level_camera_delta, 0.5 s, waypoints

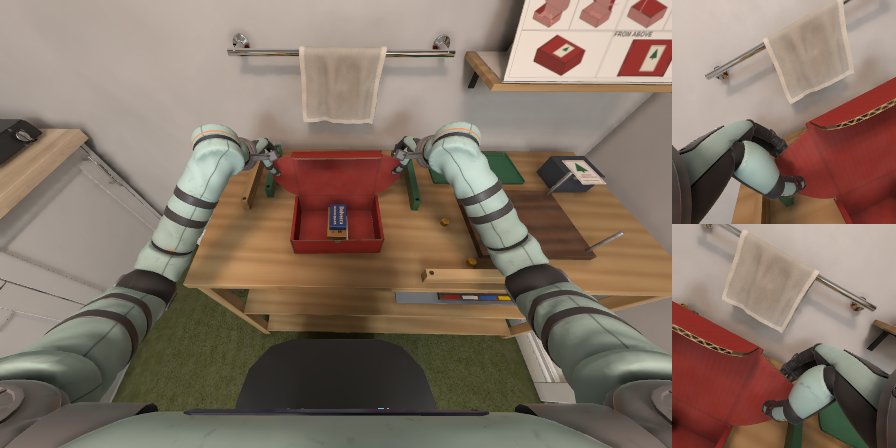R 154 390 467, -31 93 21, 12 -18 98, 31, tips 13 17 104, 18 61 106, 3 61 106. L -153 390 459, 31 93 21, 15 17 -97, 30, tips 13 -18 105, 18 -61 106, 3 -61 105. Base. Head 0 50. Camera 584, 0 82 57, 100 0 0

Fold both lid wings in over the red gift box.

R500500500500500500501t500500500i500500500m500500500 L500500500500500500488t501487499i500489501m500511497 B500500500
